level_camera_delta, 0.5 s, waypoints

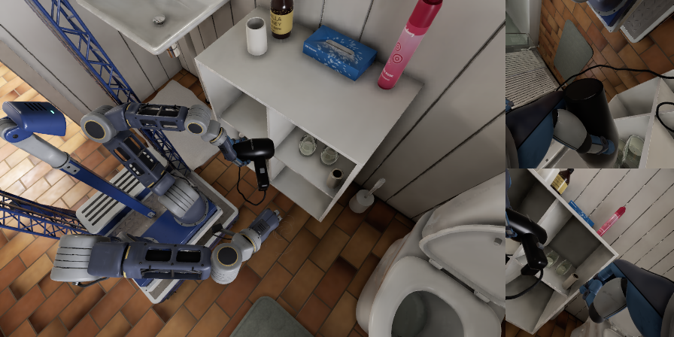R -7 748 191, 22 89 39, 69 -43 58, 0, tips 18 37 67, 14 40 105, 5 37 63, -9 34 56. L -98 812 450, 67 63 39, -4 -49 87, 64, tips 13 -2 105, 18 -77 105, 3 -80 105, -11 -79 102. Camera 1484, -7 90 42, 100 8 0

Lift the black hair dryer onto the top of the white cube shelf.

R511494545505458486500t500500500i500500501m500499500r500500500 L542491468499517499485t504440476i499539492m500523497r501510500
